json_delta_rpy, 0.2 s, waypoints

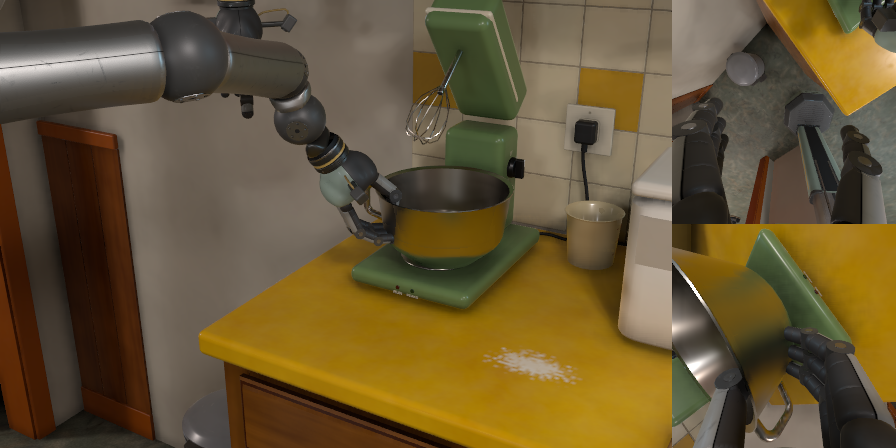R 703 142 101, 57 5 -82, -81 -7 -58, 1, tips 0 -8 144, 23 8 146, 0 11 146, -23 6 146. L 503 311 285, 0 0 -100, 0 -100 0, 126, tips 0 76 145, 23 -74 147, 0 -74 147, -23 -74 147. Camera 384 -1066 618, 18 91 -38, 98 -20 -3

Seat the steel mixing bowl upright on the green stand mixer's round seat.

{"right": {"position": {"x": 0.6, "y": 0.4, "z": 0.0}, "rotation": {"roll": 0.4, "pitch": -0.1, "yaw": 0.1}, "grip": 0.00, "thumb": {"thumb_x": 0.0, "thumb_y": 6.0, "thumb_z": -3.0}, "index": {"index_x": 0.0, "index_y": -4.0, "index_z": -2.0}, "middle": {"middle_x": 0.0, "middle_y": -3.0, "middle_z": -1.0}, "ring": {"ring_x": 0.0, "ring_y": -4.0, "ring_z": -2.0}}, "left": {"position": {"x": 0.0, "y": -0.3, "z": 0.0}, "rotation": {"roll": 0.1, "pitch": -0.1, "yaw": 0.0}}}
